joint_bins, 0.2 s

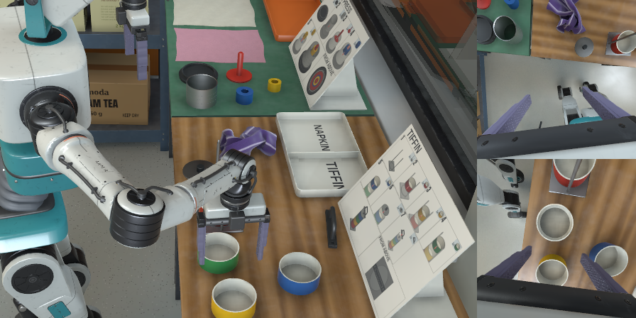R joints 95 76 -107 112 86 -78 -43, 394 -378 89, 1 0 -100, 98 -19 1, 122. L joints 108 54 -81 128 113 -102 77, 320 200 280, 0 0 -100, 0 -100 0, 128. Torso joints 383. Base. Camera -53 -1406 1222, 32 73 -61, 93 -35 7

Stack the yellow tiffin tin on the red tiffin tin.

124 146 129 120 127 131 103 243 128 128 128 128 128 128 128 255 128 128 128 128
